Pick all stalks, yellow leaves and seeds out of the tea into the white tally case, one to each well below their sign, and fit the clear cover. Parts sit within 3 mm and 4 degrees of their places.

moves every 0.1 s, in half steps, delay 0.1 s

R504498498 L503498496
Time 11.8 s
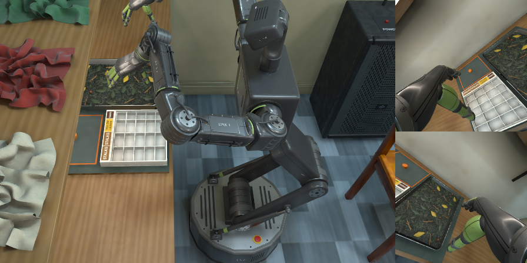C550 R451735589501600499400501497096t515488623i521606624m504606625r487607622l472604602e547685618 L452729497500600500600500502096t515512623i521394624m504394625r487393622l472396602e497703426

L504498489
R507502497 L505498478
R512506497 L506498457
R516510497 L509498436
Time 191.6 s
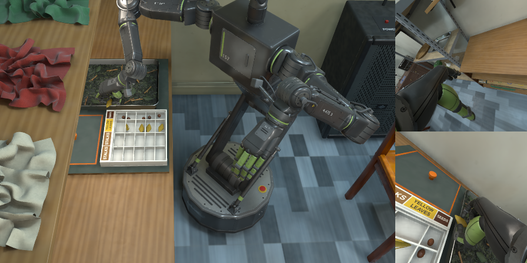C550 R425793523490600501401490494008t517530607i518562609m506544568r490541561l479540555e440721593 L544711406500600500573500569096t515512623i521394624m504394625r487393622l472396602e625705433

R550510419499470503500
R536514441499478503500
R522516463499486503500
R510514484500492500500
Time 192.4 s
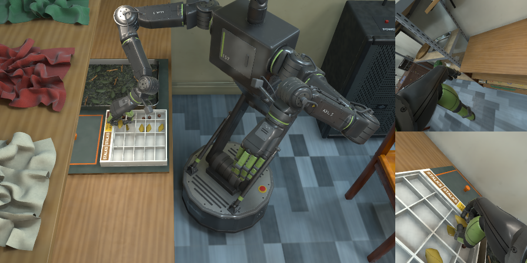C550 R435798505488599499405488472008t517530607i518562609m506544568r490541561l479540555e440725580 L544711406500600500573500569096t515512623i521394624m504394625r487393622l472396602e625705433

hold
hold
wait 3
R500496504
hold
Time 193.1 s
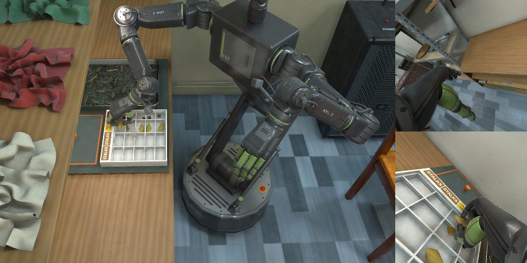C550 R435798505488599499405488472008t517530607i518562609m506544568r490541561l479540555e440725581 L544711405500600500573500569096t515512623i521394624m504394625r487393622l472396602e625705433

R499498503
hold
hold
R501498502498504501500
R502498499498506501500
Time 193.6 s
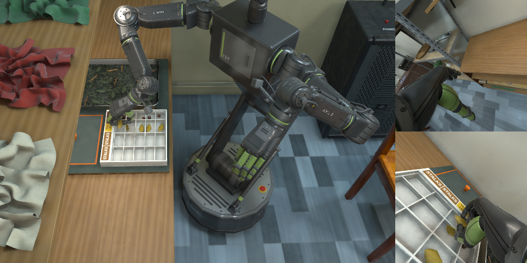C550 R435798505488599499405488473008t517530607i518562609m506544568r490541561l479540555e440725580 L544711405500600500573500569096t515512623i521394624m504394625r487393622l472396602e625705433

R502500499500508500500
R502500499500508500500
hold
hold
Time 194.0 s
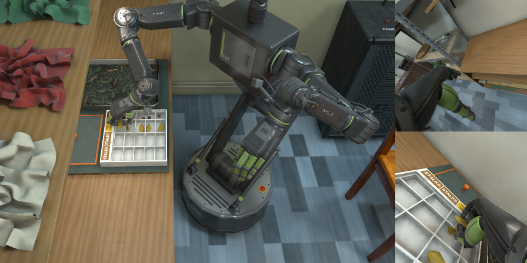C550 R435799505488599499403488477008t517530607i518562609m506544568r490541561l479540555e440726578 L544711405500600500573500569096t515512623i521394624m504394625r487393622l472396602e625705433

hold
Rt500501500i501497499
Rt500501500i500499500
Rt500498500i500502500
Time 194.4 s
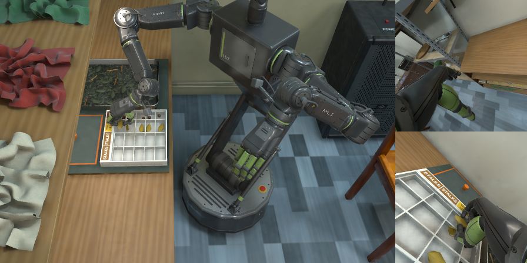C550 R435799505488599499403488477008t517530607i518562609m506544568r490541561l479540555e440726578 L544711405500600500573500569096t515512623i521394624m504394625r487393622l472396602e625705433

Rt499495500i499505500
Rt500495500i499507499m500500501r500500501
Rt500498499i499504499m500500503r500500502l500500502
Rm500500504r500499503
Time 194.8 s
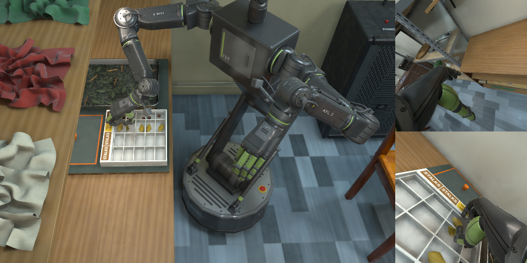C550 R435799505488599499403488477015t517525607i517568608m506543570r490541562l479540556e440726578 L544711405500600500573500569096t515512623i521394624m504394625r487393622l472396602e625705433

Rm500500504r500499503
R501496502r500500502l500500502
R501492502r500500502
R501486502m500500501
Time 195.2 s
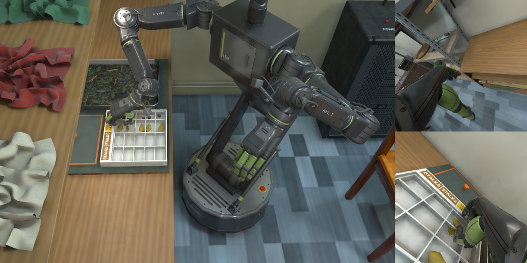C550 R435798505488599499403488477015t517526606i517568608m506543573r490540565l478540558e440725578 L544711405500600500573500569096t515512623i521394624m504394625r487393622l472396602e625705433

R499482503l500499501
R499486503
R501492502
hold
